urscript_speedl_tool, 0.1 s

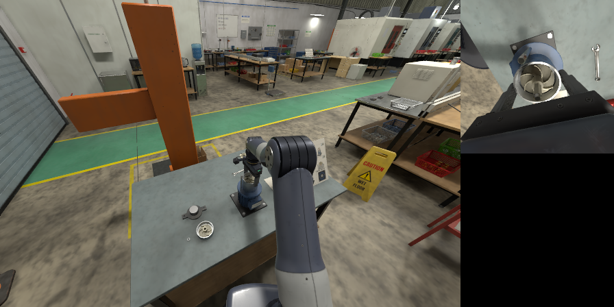R 111 616 575, 0 100 1, -44 0 90, 88. Base. Camera 1580, 0 61 79, 100 0 0

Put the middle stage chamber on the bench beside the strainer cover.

speedl(in_tool([-0.002, -0.002, -0.004, 0.03, 0.00, 0.00]), a=5)
rq_move(142)
set_base([0.000, 0.000, 0.00])
